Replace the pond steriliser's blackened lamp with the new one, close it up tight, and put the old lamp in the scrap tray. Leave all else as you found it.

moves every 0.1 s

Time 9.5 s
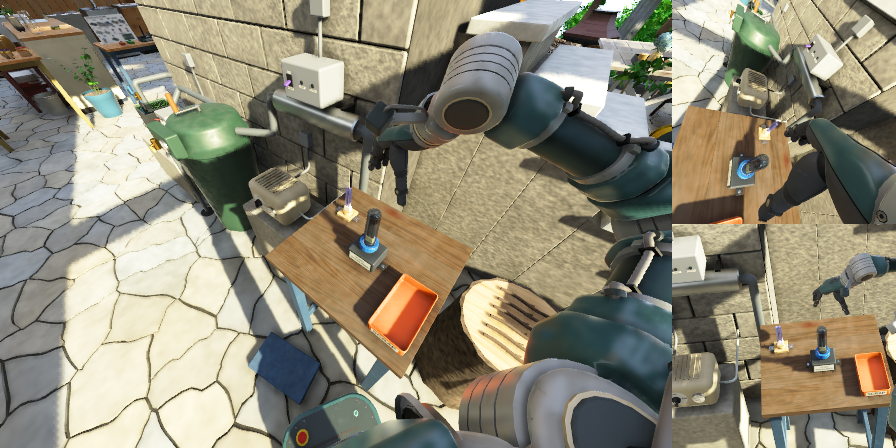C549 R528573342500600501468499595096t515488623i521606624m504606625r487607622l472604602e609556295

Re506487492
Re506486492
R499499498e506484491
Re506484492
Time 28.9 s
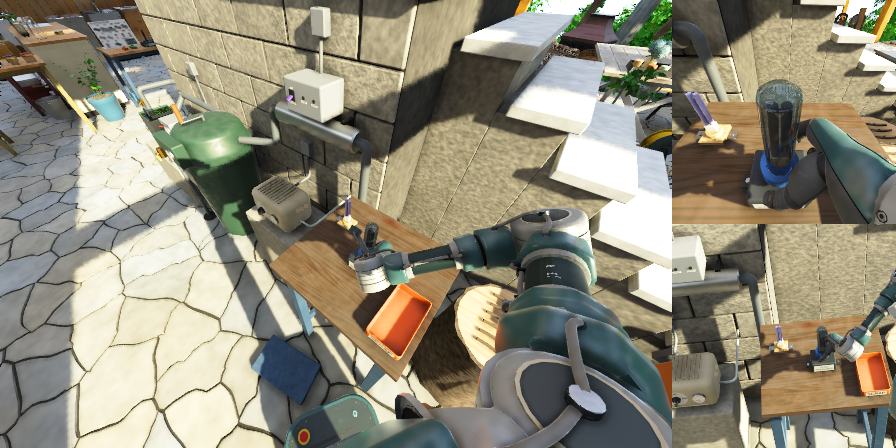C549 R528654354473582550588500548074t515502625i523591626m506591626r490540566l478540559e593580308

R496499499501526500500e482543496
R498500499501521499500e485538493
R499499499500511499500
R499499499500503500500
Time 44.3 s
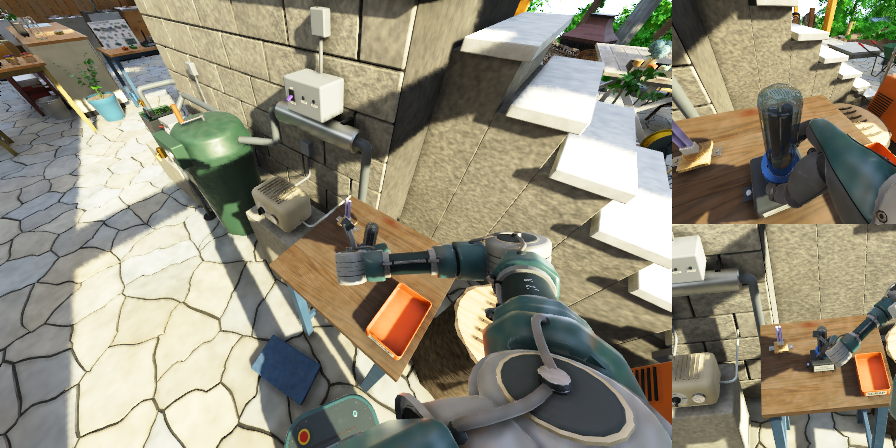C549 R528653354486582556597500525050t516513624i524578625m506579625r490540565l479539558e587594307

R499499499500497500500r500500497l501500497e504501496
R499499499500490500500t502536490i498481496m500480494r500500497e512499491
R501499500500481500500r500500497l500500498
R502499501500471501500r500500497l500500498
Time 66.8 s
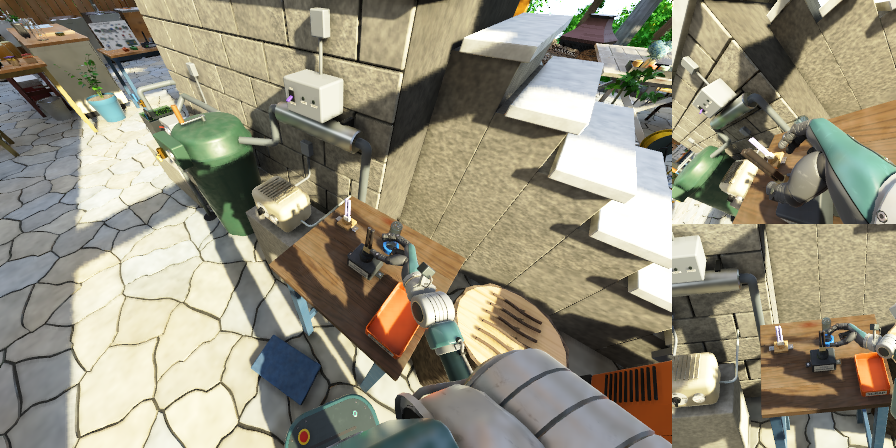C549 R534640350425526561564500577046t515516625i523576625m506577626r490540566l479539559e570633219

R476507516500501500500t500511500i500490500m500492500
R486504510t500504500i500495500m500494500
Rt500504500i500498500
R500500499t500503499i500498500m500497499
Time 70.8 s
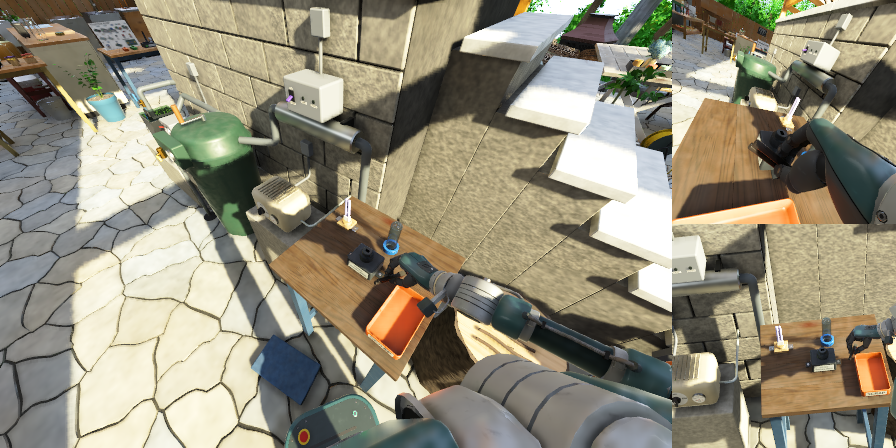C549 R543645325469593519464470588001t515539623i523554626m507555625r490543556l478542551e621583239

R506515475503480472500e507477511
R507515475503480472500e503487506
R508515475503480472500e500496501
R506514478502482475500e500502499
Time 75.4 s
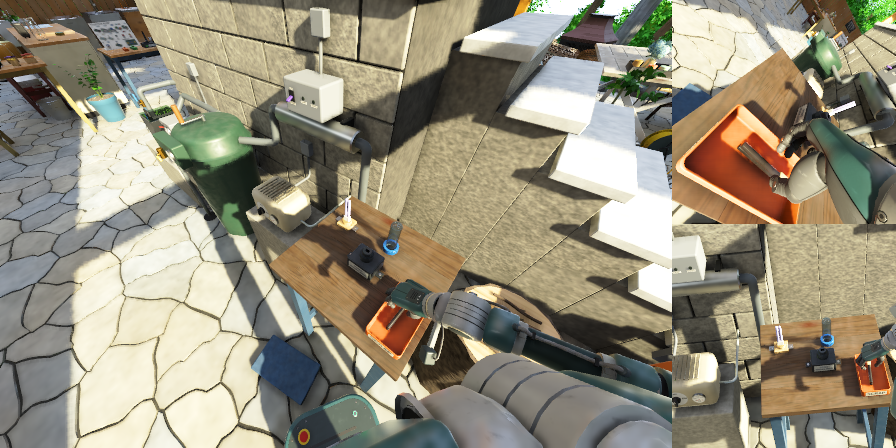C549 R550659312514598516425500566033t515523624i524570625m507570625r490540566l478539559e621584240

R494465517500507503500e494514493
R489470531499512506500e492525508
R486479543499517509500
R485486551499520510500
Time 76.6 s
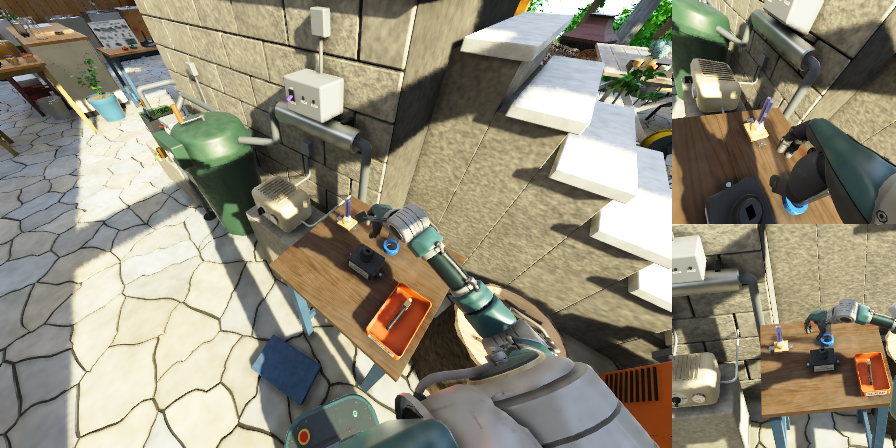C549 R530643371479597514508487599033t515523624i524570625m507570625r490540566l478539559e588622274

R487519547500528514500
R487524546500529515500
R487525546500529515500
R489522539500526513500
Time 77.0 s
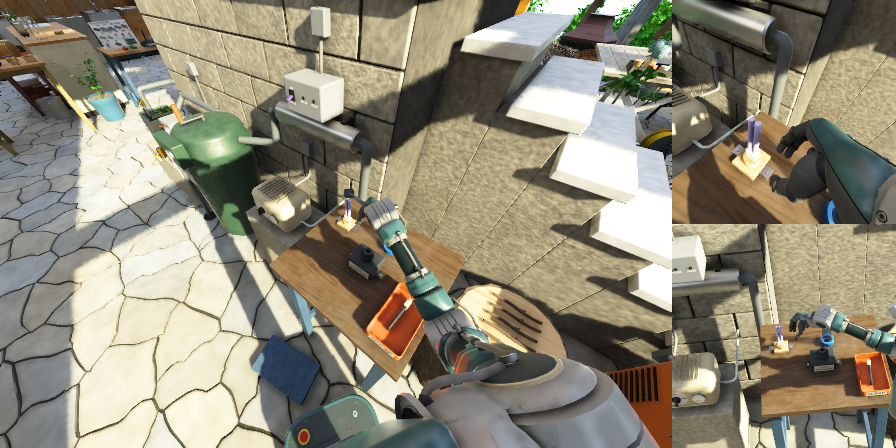C549 R523653392466591524550496587032t515523624i524570625m507570625r490540566l478539559e564631282

R492517529500519509500
R496511516501512505500
R499504505
hold
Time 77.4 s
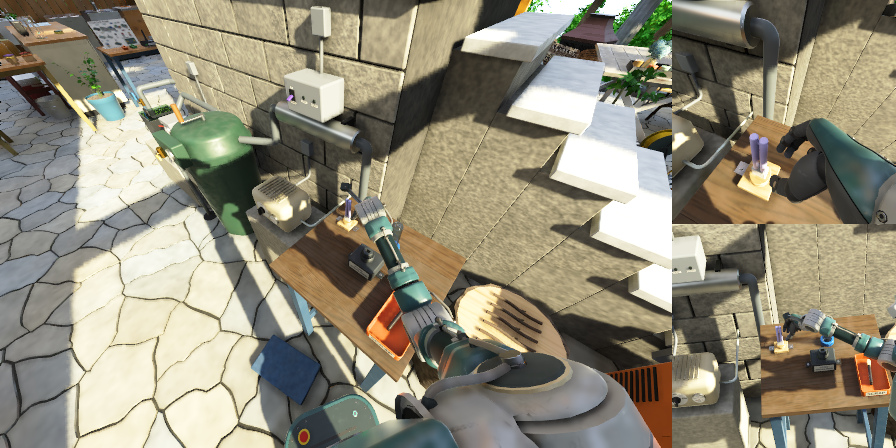C549 R521656398463588529562500579032t515523624i524570625m507570625r490540566l478539559e553631286

R501500499500500500500
hold
hold
hold
R500499498
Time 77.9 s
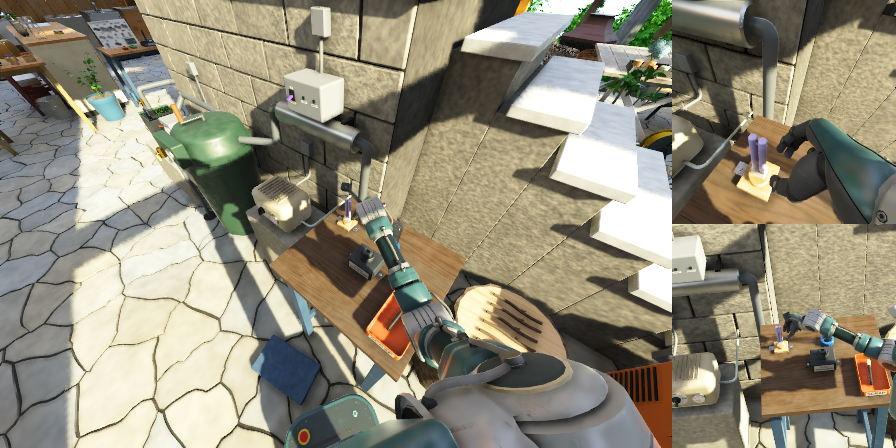C549 R521657398463588529562500579032t515523624i524570625m507570625r490540566l478539559e553631287

R500499497
hold
hold
hold
R491507503500502500500
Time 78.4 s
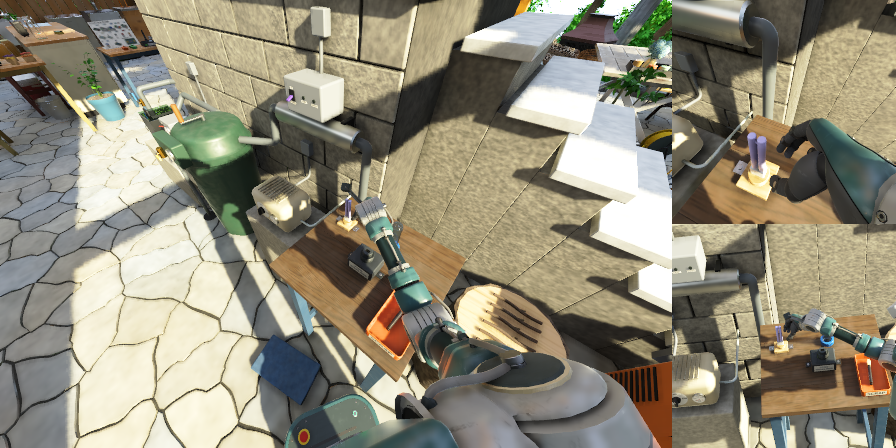C549 R522657398463588529562500579032t515523624i524570625m507570625r490540566l478539559e553631286

R482514507500504500500
R480516508
R484513507501502500500
R492508503
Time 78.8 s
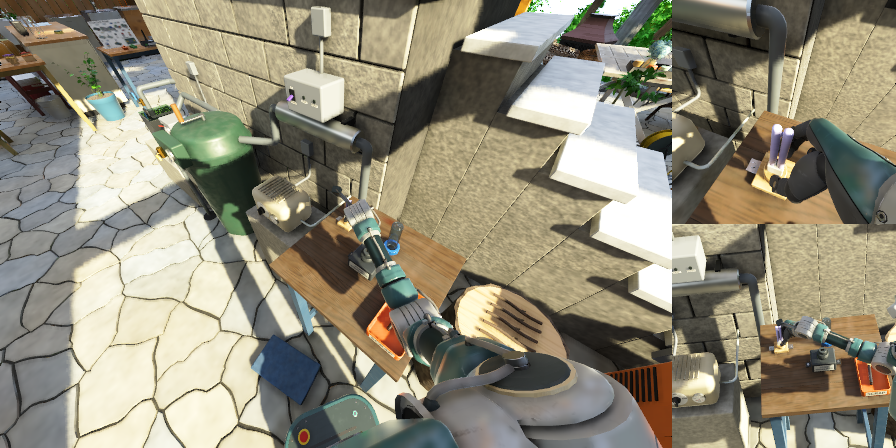C549 R515663402465588530565500576032t515523624i524570625m507570625r490540566l478539559e545631289

hold
hold
hold
R499499499t500503500i500498500m500498500
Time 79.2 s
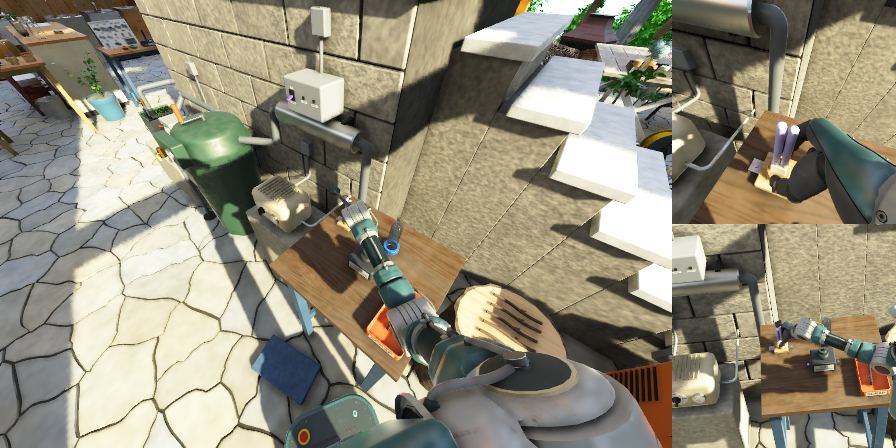C549 R514664402465588531565500576032t515523624i524570625m507570625r490540566l478539559e545631289

R498500499t500505500i500496500m500496500
Rt500505500i500496500
Rt500504500i500495500m500496500
Rt500504500i500496500m500496500
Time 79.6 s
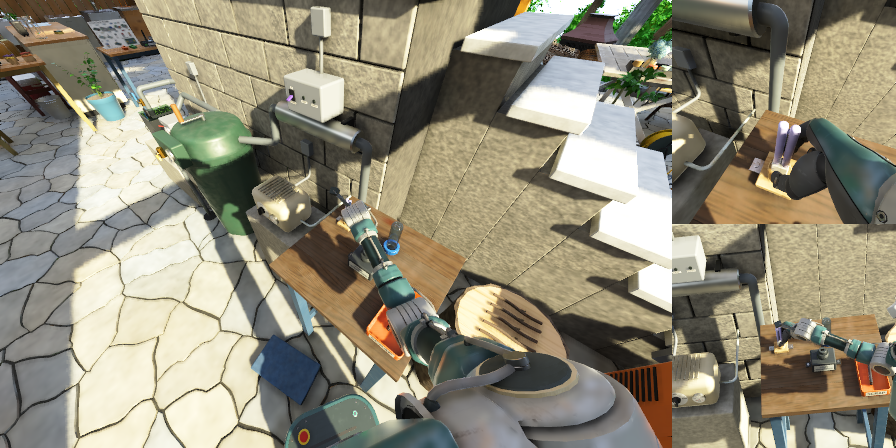C549 R514664402465588531565500576021t515529624i524565625m507565625r490540566l478539559e544631289

Rt500504500i500495500m500496500
Rt500504500i500495500m500496500
Rt500504500i500495500m500496500
Rt500504500i500495500m500496500
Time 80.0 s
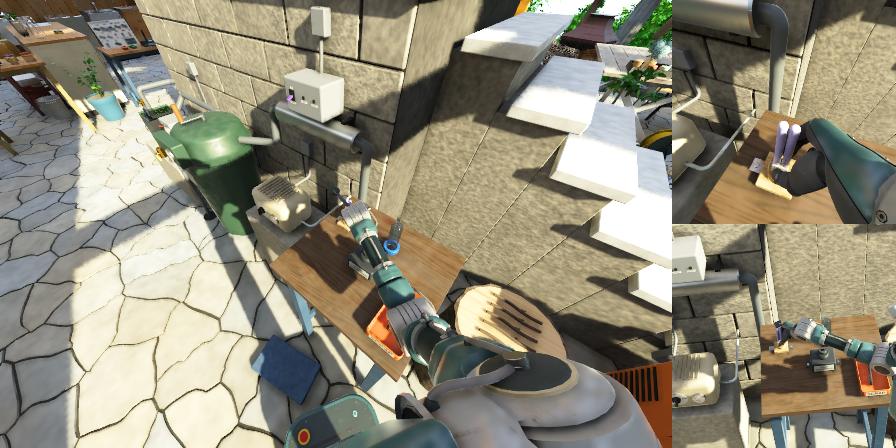C549 R514664402465588531565500576013t515533625i524560626m507561625r490540566l478539559e544631289

Rt500499500i499500500m500498500
R500496499t501511496i499495498m499496498r500500499l501500499
R499492499t502522492i498490496m499492496r500500497l501500498
R499483499t503529488i498486495m499488494l501500497e504496505
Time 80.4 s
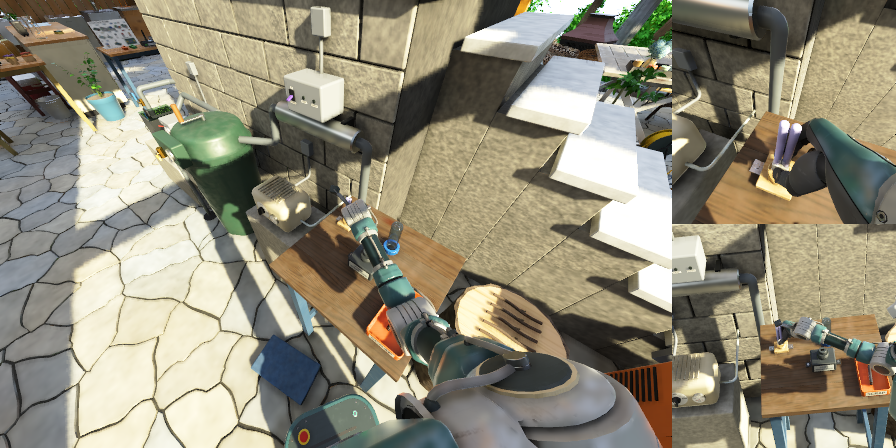C549 R514662402465588531565500576010t515535624i524559625m506560625r490540564l479539558e544631289

R500475497t503527489r500500497
R504469488i497486494r500500497l500500498
R508467476499501500500r500500497l500500498
R512472466r500500497l500501498
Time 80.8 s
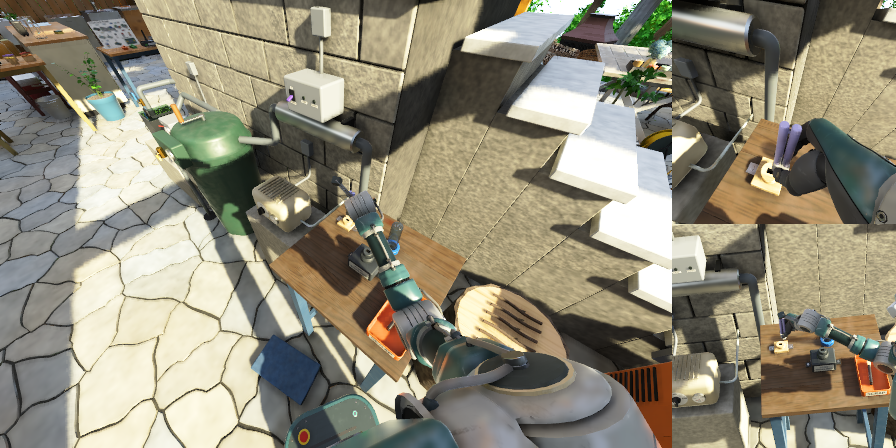C549 R516649395465588531566500575009t514535624i524559625m506560625r490540561l479540555e548631288

R515480460500501500500
R518486453i498486495m499488494r500501497l500501498
R520488446500501500500e525512463
R521489443e526510459
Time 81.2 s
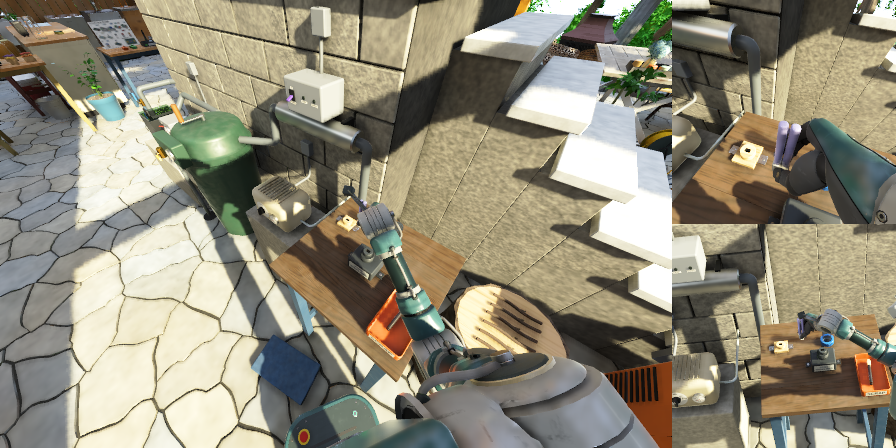C549 R525643375465588532567500574009t514535624i524558625m506560625r490541558l478541553e556636274

R521491443500502500500r499501499l500501498e524507456
R519494448
R516497455499501500500
R513499465r500501499
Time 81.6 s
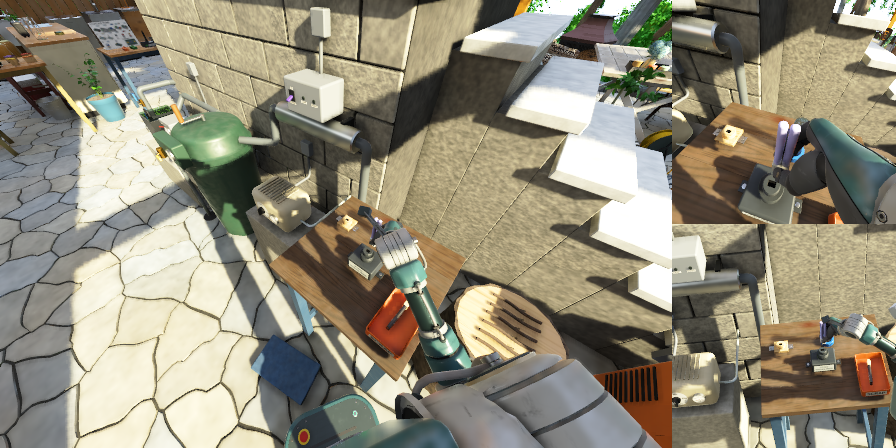C549 R532641356466588533569500573009t514535624i524558625m506560625r490542557l478542551e565639256

R509500475
R504500486
hold
hold
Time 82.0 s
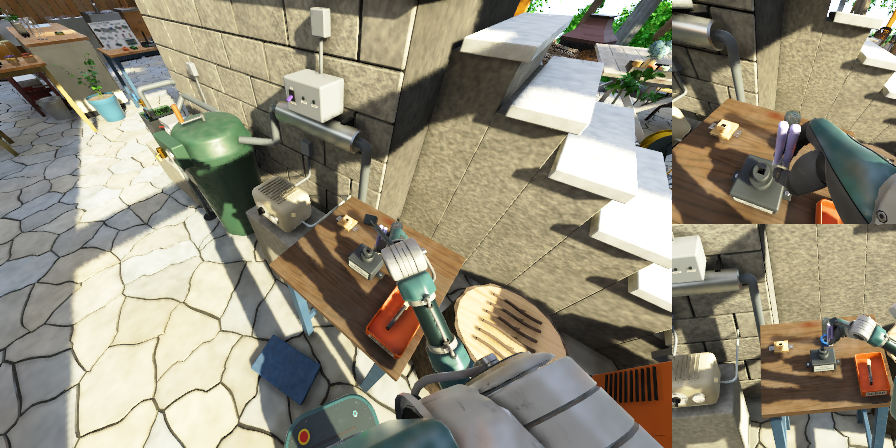C549 R535641349466588532569500572009t514535624i524558625m506560625r490542556l478542551e567638249

hold
R500499499
R499499499
R497501501
R494503503501501500500
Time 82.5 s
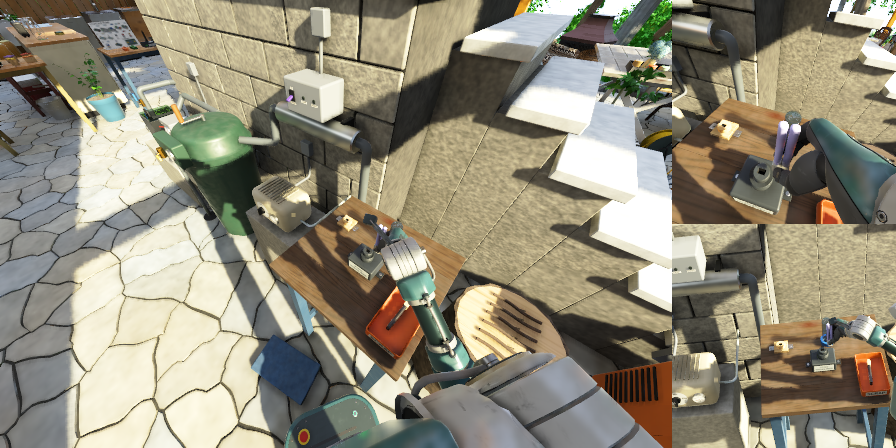C549 R535641350466588532569500572009t514535624i524558625m506560625r490542556l478542551e567638250

R489505506e496501505
R487506508501500500500
R488506508
R491506506501500500500t505527489i497486494r500501500
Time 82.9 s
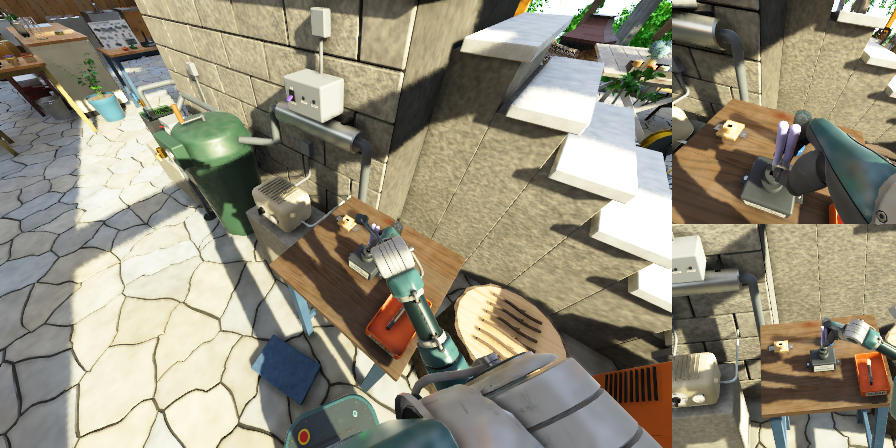C549 R530644353466588533569500572009t514535624i524558625m506560625r490542556l478542551e564639252

R495506502
R498506499
R499506499
R499506499
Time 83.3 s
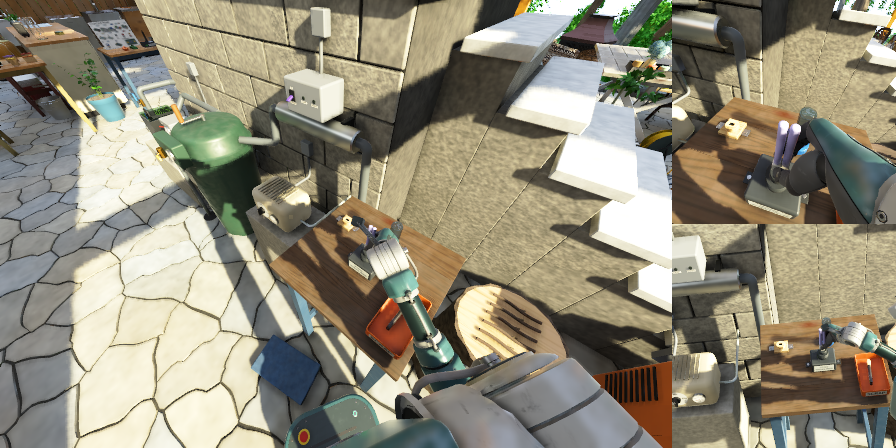C549 R528646354466588534569499572009t515535624i524558625m506559624r490543556l478542551e563640252

R500505499
R500503499
hold
hold
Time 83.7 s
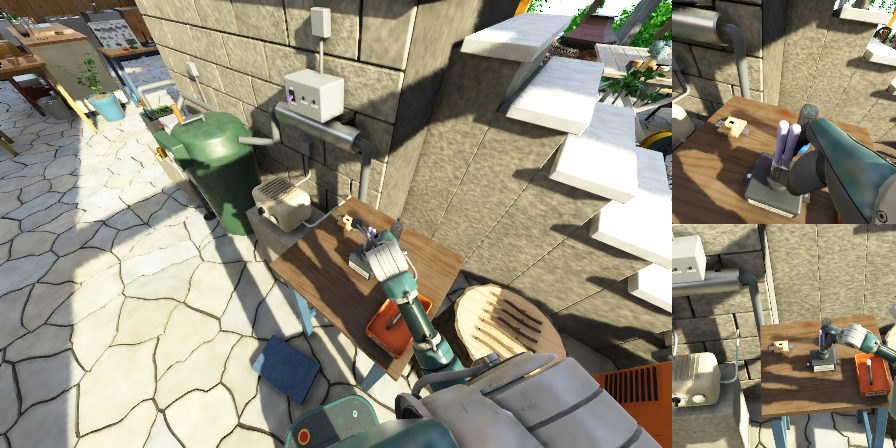C549 R529648354466588534569499572009t515535624i524558625m506559624r490543556l478542551e563640251

hold
R500502499t506539478i495479490m499482490
R500505499t508547470i494474487m499477487
R500507499t508548468i492474486m500477486
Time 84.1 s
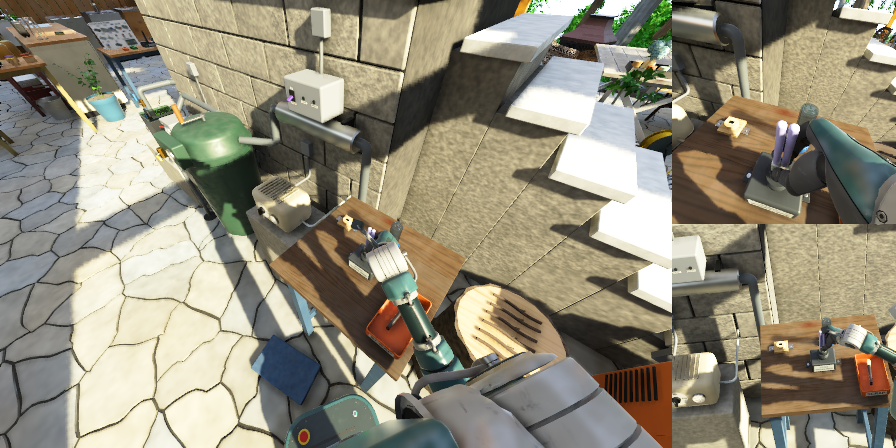C549 R529649355466587534569499572008t516535624i527557625m505559624r490543556l478542551e563640250

R500509500
R500512500
R500515500
R500516500i495474487
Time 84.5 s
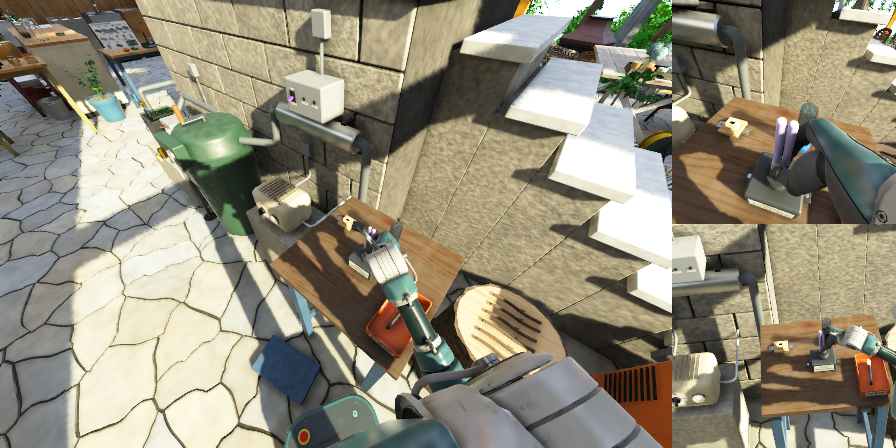C549 R529650355465587536569498572008t516535624i524558625m506558624r490543556l478542551e564640251

hold
hold
R500509500
R500504500
R500500500
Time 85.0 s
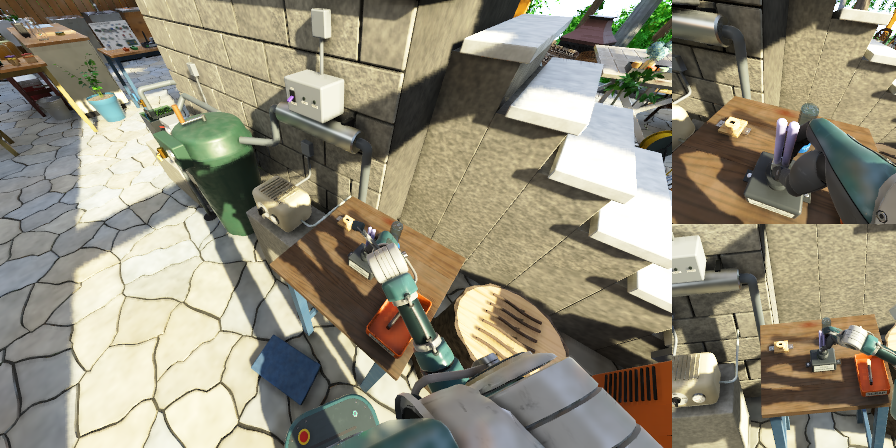C549 R529649355465587535569498572008t516535624i523558625m506559624r490543556l478542551e563640250

R500497500
hold
hold
Rt505538480i497480491m500483491
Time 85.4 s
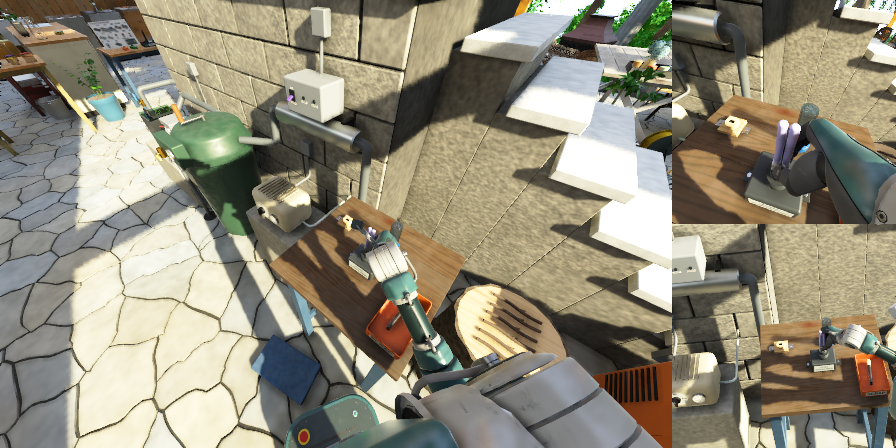C549 R528649354466588534569499572008t515535624i522558625m505559624r490543556l478542551e563640250

Rt501514495i499493497m500494497
Rt500499500i501500500m498500500
Ri502502500m497501500
Rt500500499i501502500m499502500
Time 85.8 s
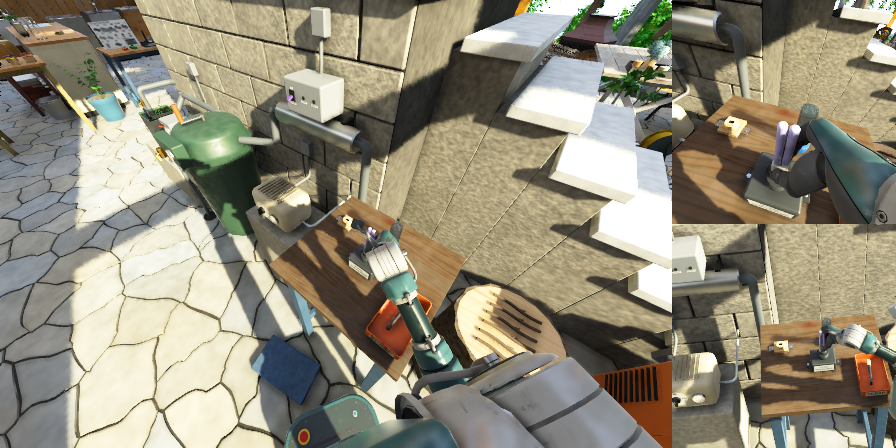C549 R529649354466588534569499572013t515532624i522560625m506560624r490543556l478542551e563640250

Rt500500499i501503500m499503500
Rt500495499i500506500m500506500r500499501l500499501
Rt500489500i501511500m500512501r500500503
Rt500484500i501515500m501516501r500500504l501498505
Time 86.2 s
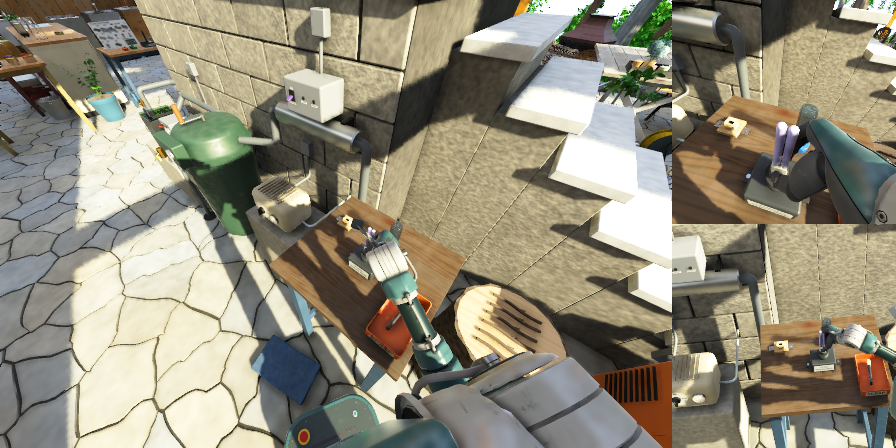C549 R529649354466588534569499572026t515526623i522567625m506567624r490542557l478541552e563640250

Rt500484501i501517501m501518501r500499503l501499503
Ri500510500m500511500r500497504l501499505
Rt500496500m500503500r500498504l500499504
Rt500499500i500501500r500499505l500499504
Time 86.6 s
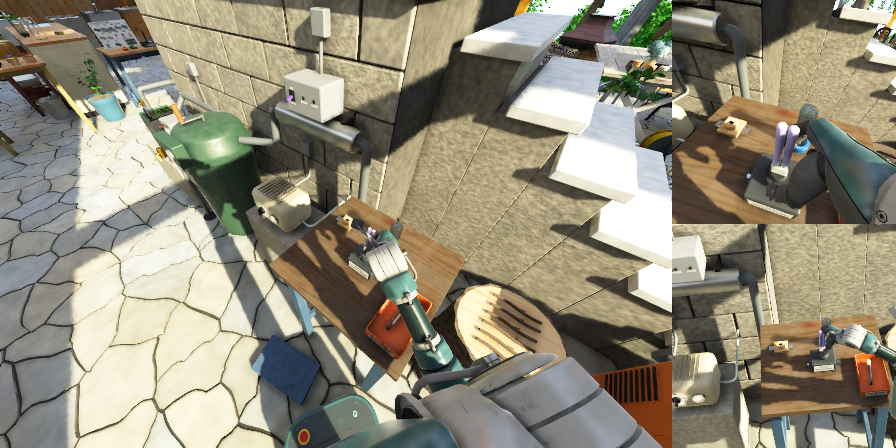C549 R529649354466588534569499572056t515511624i523582625m506583625r490540563l479539557e563640250

Rm500499500r500500502l500500502
Rr500500502
hold
R501500498
R505498493e509498495
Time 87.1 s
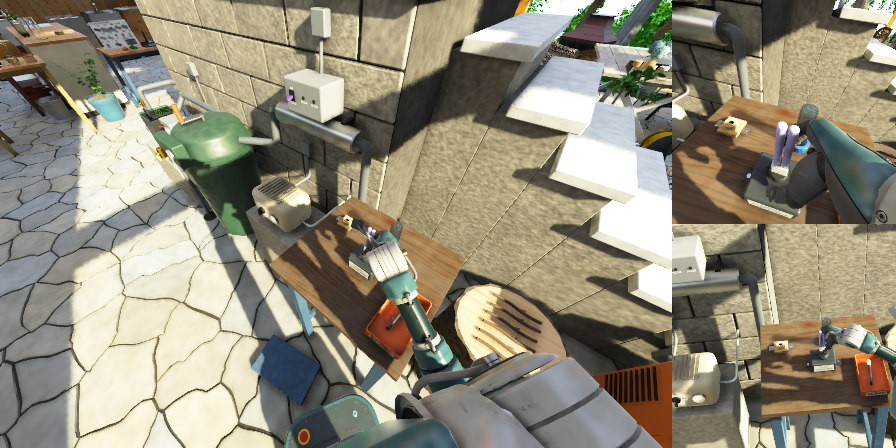C549 R529649354466588534569499572056t515511624i523583626m506582625r490540566l478539559e563640250

R511495487
R520488482500499500500
R527486482500496501500
R539495494501490502500
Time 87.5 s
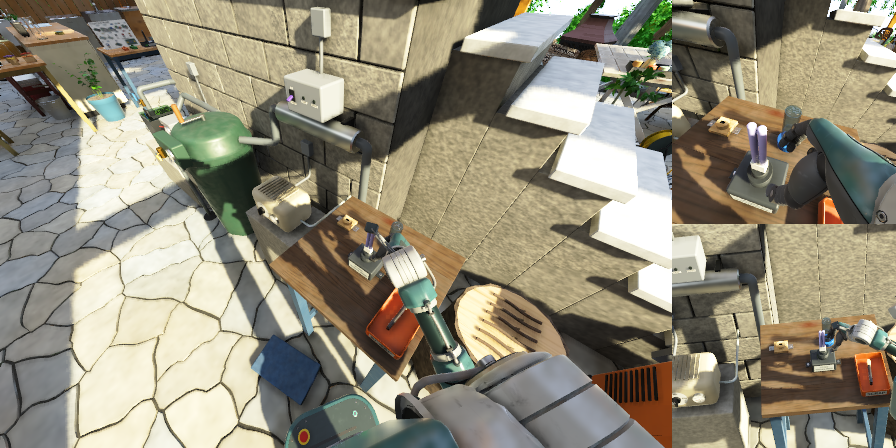C549 R537645348464587533568500574056t515511624i523582626m506582625r490540566l478539559e571637244

R548507508502483502500
R549513519502481503500e559465496
R545513525502481504500e554462509
R538511533502481504500e545463524
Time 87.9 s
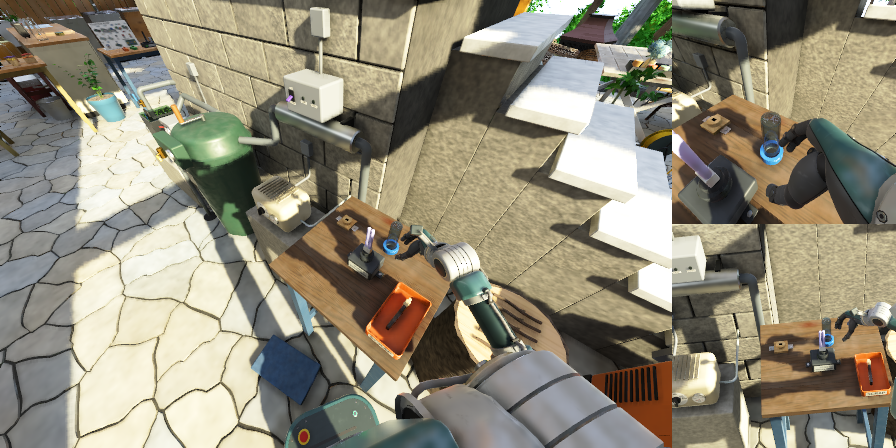C549 R557649355453585524545500589056t515511624i523582626m506582625r490540566l478539559e594623243

R530509539502482503500e535465536
R521506536502486502500
R513504527501490502500
R505502514
